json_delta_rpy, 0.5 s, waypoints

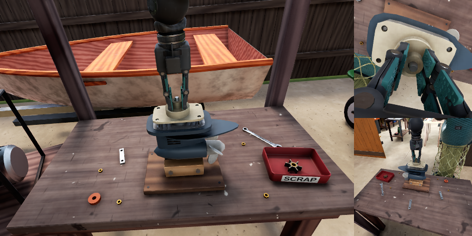R 698 -218 290, 0 0 -100, 23 -97 0, 24. Base. Camera 236 -331 553, 80 20 -56, 20 -98 -7

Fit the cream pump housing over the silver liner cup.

{"arm": {"position": {"x": -0.7, "y": -0.2, "z": -24.7}, "rotation": {"roll": 0.1, "pitch": 0.0, "yaw": 0.0}, "grip": 0.00}}
